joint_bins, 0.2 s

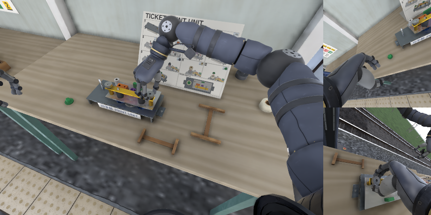R joints 84 30 -81 78 118 -82 -72, 535 -88 967, 0 1 -100, -47 88 1, 22, tips 14 28 124, 24 64 125, 6 65 125, -10 42 56, -22 41 51. L joints 70 69 -57 98 81 -68 6, 579 351 1021, 0 0 -100, -94 34 0, 37, tips 15 -21 124, 24 -73 125, 6 -73 125, -10 -41 66, -21 -39 60. Torso joints 668. Base. Head -14 50. Camera 136 -36 1376, 62 -14 -77, -24 -97 -1

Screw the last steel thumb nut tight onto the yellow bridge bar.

127 133 129 136 124 138 144 19 128 128 128 128 128 128 128 128 128 128 128 128 128 128 128 128 128 128 128 128 128 128 98 128 128 128 128 128 128 128 128 128 128 128 128 128 128 128 128 128 128 128 128 128
